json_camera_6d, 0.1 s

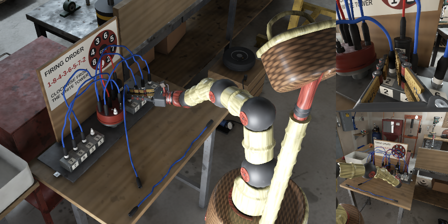R -176 -86 1991, -97 -9 21, 21 -69 69, 16. Base. Camera 1440, 0 -71 -70
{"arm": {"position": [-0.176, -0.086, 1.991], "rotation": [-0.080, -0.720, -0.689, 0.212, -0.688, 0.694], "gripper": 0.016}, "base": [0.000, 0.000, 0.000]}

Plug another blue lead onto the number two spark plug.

{"arm": {"position": [-0.176, -0.088, 1.990], "rotation": [-0.081, -0.721, -0.688, 0.212, -0.687, 0.695], "gripper": 0.026}, "base": [0.000, 0.000, 0.000]}
